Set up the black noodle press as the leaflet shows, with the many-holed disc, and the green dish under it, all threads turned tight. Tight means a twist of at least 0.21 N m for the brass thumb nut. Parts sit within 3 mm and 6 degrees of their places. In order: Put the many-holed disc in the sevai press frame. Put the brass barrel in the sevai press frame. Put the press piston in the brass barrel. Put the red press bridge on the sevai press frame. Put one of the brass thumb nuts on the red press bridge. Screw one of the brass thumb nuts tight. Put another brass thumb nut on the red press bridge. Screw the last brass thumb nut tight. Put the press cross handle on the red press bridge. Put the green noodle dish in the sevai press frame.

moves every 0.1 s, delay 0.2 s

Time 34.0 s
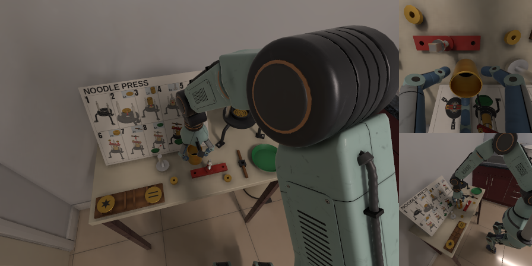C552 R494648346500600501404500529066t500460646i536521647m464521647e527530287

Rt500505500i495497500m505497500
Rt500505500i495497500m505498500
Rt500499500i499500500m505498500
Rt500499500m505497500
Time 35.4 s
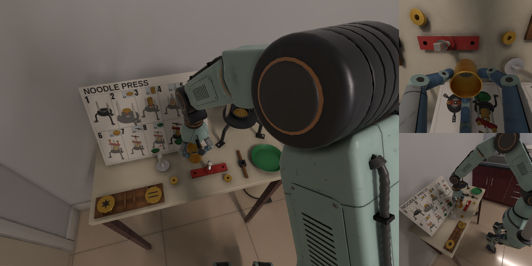C552 R494643345500600501404500529051t500467646i530517646m472516646e528528285

R521455486
R527457486
R533460488
R537465495
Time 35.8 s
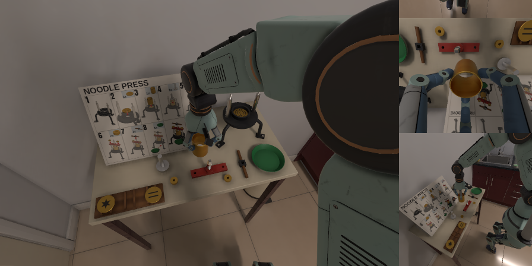C552 R500624341500600501404499529051t500467646i530518646m472516646e535519273

R540469504
R540473515
R537478526
R533484534
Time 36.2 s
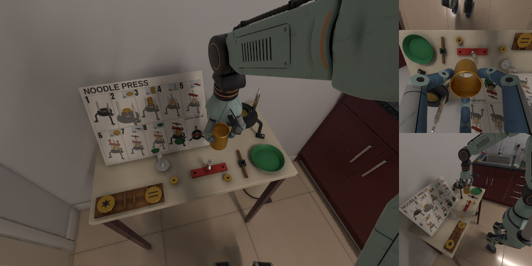C552 R516609338499600501404499529051t500467646i530518646m472516646e544513263

R528490541
R523494546i478488491
R519498550
R515504549
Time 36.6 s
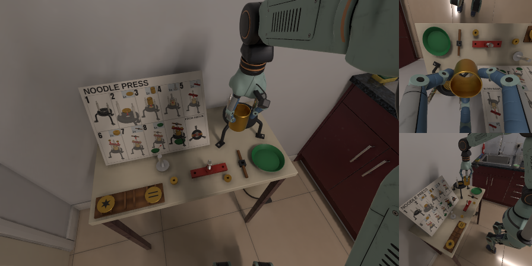C552 R531601352499600500404499529051t500467646i530518646m472516646e546515270

R511510546
R508515537
R505518526
R502516515
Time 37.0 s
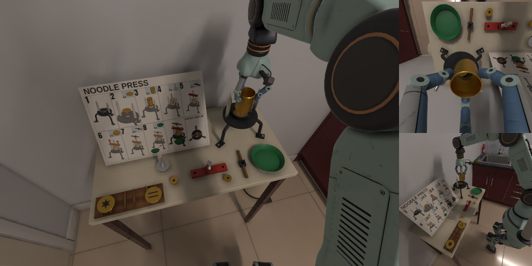C552 R538602373500600500404500528051t500467646i530518646m471516646e546527288

R500510507
R499504502m521489491
R499501499
R500500499
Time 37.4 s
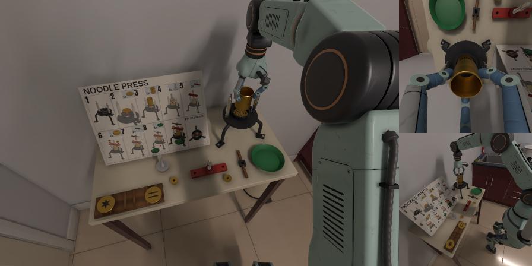C552 R540609381500600500404500528051t500467646i530518646m471516646e546534296

hold
hold
hold
R500503500
R500507500
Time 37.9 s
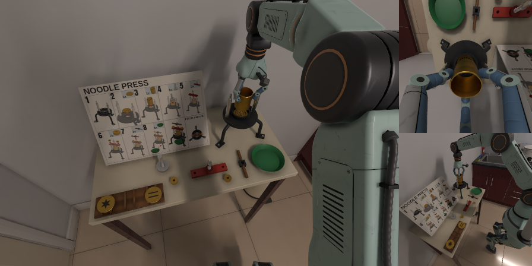C552 R540610381500600501404500529051t500467646i530518646m472517646e546534296

R500512499
R500515499
R500513500
R500509500m521490492
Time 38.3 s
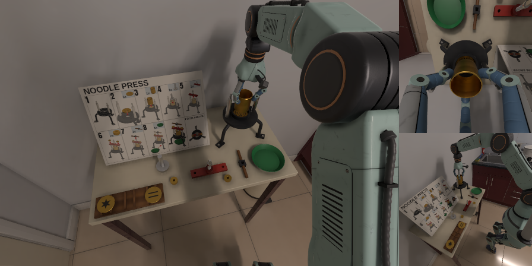C552 R540613381500600501404500529051t500467646i530518646m472517646e546534296

R500507499
R500506499
R500504500
R500503500
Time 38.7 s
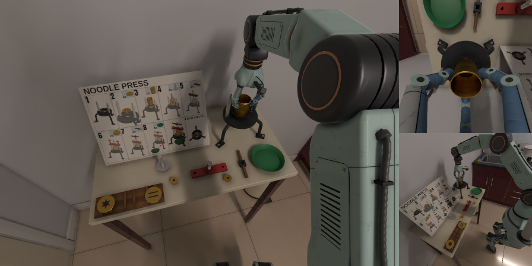C552 R540618381500600501404500529051t500467646i530518646m472517646e546535297

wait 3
R500501500t500513496i483491494m516492494
Rt500504499i494497499m506497499
Rt500499500i501500500m499500500
Rt500497500i503501500m498501500
Rt500495500i504502500m496502500
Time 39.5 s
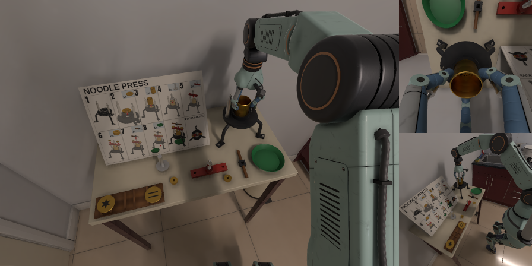C552 R540620381500600501404500529053t500467646i530519647m471517646e546536297

Rt500493500i506503500m494504500
Ri503502500m495503500
R500500500t500497500i502500500m497501500
hold
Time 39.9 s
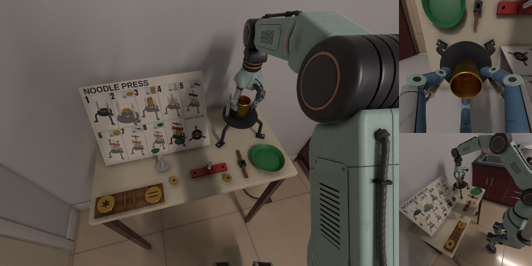C552 R540620381500600501404500529064t500460646i535521647m466520647e546536297

hold
R500495500
R500488500
R499477500
R498469499t500505500i495497500m505497500
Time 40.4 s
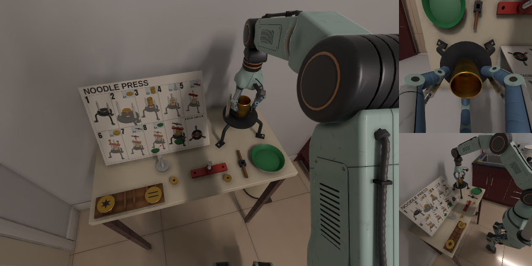C552 R540619381500600501404500529067t500458646i536521647m464521646e546535297

R492465495502500501500t500512500i489494500m510494500
R483466490506500501500t500512500m510494500
R473476482512500502500t500512500i489494500m510494500
R465487477518500504500t500502499i496498499m504498499
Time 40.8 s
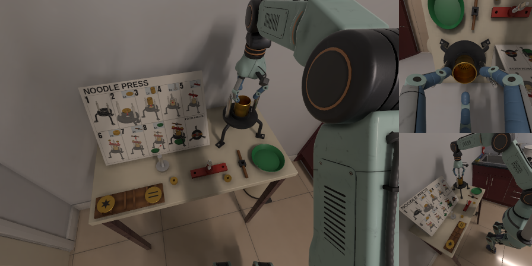C552 R538607380499600502404499529057t500464646i532518647m469518647e546532293

R460499474522500506500t500508497i489494496m511494496
R457508472523499507500t500502500i497498499m503498499
R457513472519499508500t500508498i491495497m508495497
R458516473512499508500t500500502i502501502m498501502
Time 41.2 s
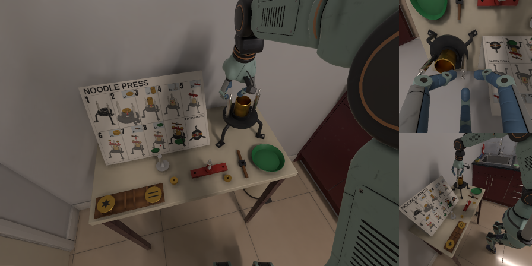C552 R523600372494596527405487527035t500474645i522512645m478512645e544517273

R458519475505499507500t500502500i497498500m503498500
R457520475500499505500t500497501i504502502m496502502
R457521475495499503500t500498501
R457522476491498502500
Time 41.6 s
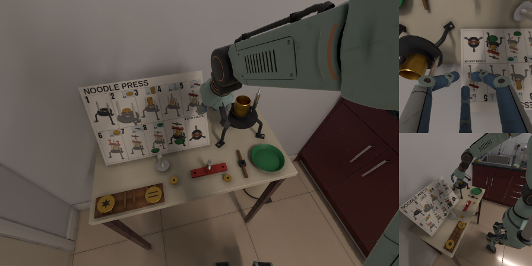C552 R504607361484587546407472522026t500478646i518510645m482510645e543512261

R458522478486499498500
R459522479481499493500
R458524479478499490500
R459526479478500489500
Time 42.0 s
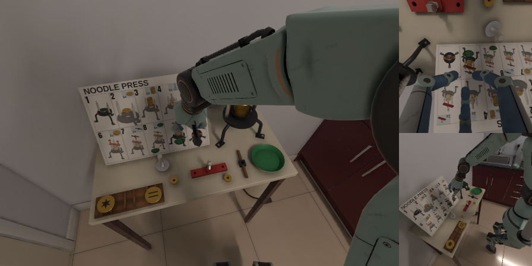C552 R485617350483592534407473524031t500476647i520511646m479511646e536515266

R464525482483500491500
R472522485490500494500
R482515490495500497500
R491509494
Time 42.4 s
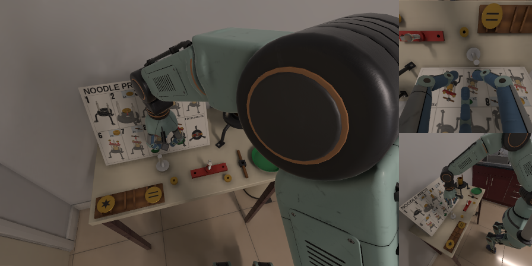C552 R468627340497600505404496528031t500476647i520511646m479512646e521526278

R497504498
hold
R500500500
hold
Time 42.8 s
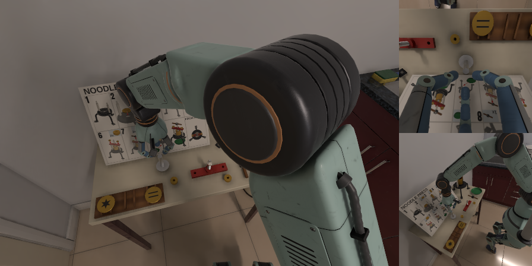C552 R463632337500600501404500529031t500476647i520511646m479512646e515530281

hold
R500503500
R499507500
R499513500
R500517500
R500518500
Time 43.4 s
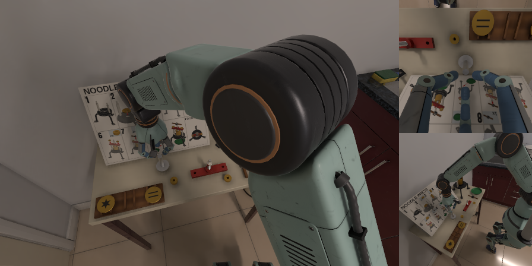C552 R463634337500600501404500529031t500476647i520511646m479512646e515530281

R500515500
R500510500
R500506500
hold
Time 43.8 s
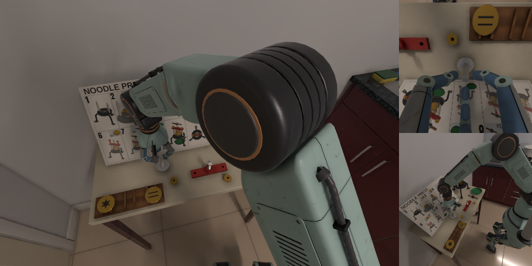C552 R462641337500600501404500529031t500476647i520511646m479512646e513533283

hold
hold
Rt500505500i496498501m503498501
hold
Rt500505500i496498500m504498500
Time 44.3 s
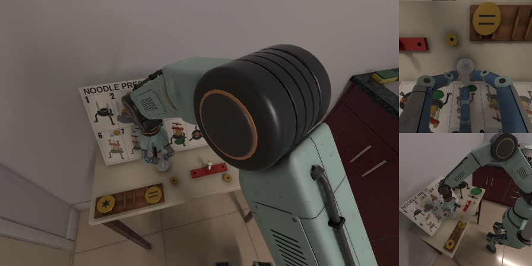C552 R462642337500600501404500529031t500476647i520511646m479512646e513534284

Rt500505500i495497500m505497500
Rt500505500i495497500m505498500
Rt500505500i495497500m505498500
Rt500505500i495497500m505497500
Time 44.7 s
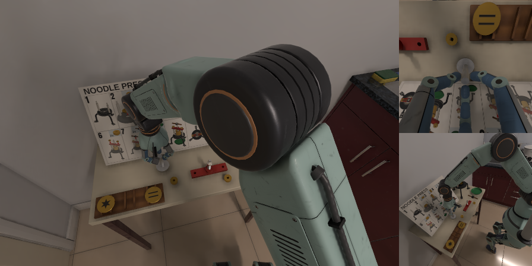C552 R462642337500600501404500529021t500482647i516509647m483509647e513533284

Rt500500499i499499499m505497499
Rt500502499i497498498m501499499
Rt500513494i483490490m515492491
Rt500523488i472484481m525486482
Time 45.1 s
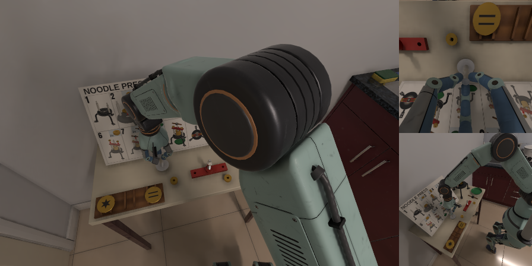C552 R462642337500600501404500529013t500486647i513507648m488507647e513533284

Rt500523487i471483479m527485480
R500498500t500522487i473483479
R500496500
R502489499
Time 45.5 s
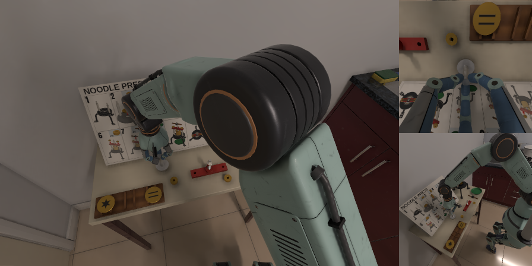C552 R462643337500600501404500529009t500488646i511507647m489506646e513533284

R505480499
R511472499
R518465498t500524484i470481475m530483476
R526463498499500500500t500527482i467480471m532482472
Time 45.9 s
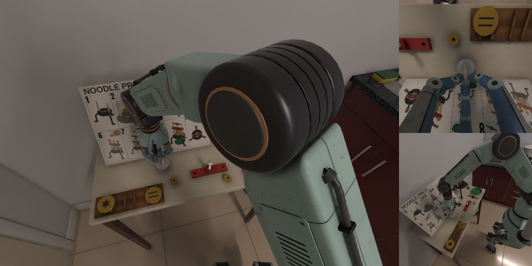C552 R464638337500600501404500528009t500488646i511507647m489506646e515531282

R533464500t500529480i465478467m535480468
R537466502
R540469504
R541471508
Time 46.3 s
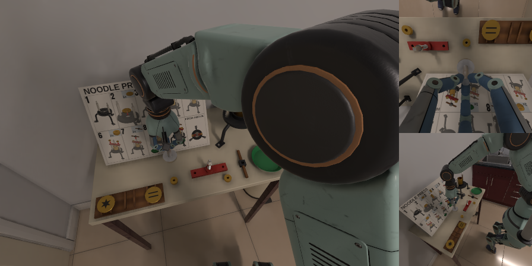C552 R474622336499600500404499528009t500488646i511507647m489506646e524523275

R541473511
R542474515
R541476517
R540477521
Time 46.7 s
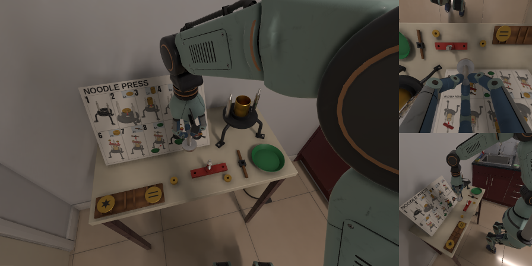C552 R492609339499600500404499528008t500488646i511507647m490506646e535517270

R539478523
R538480526
R537482530
R535484532
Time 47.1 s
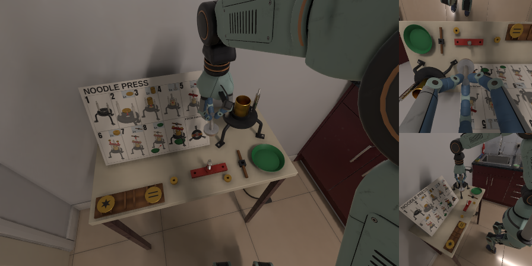C552 R510599348499600500404499528008t500488646i511507647m490506646e541516269

R533485535
R532488537
R530494539
R525499537
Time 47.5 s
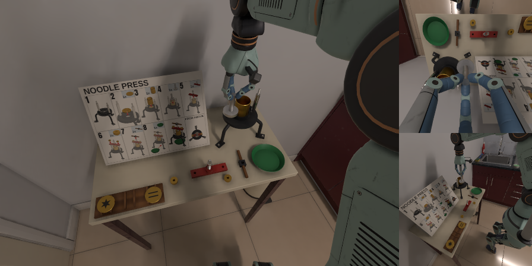C552 R526591362499600500404499528008t500488646i511507647m490506646e543520278

R519504532
R513506522
R507505512
R502503505
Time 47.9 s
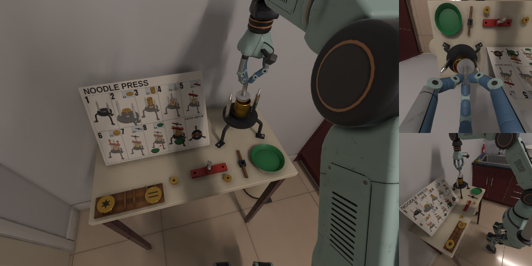C552 R537590378500600500404500528008t500488646i511507647m490506646e545530292

hold
R500500500
hold
hold
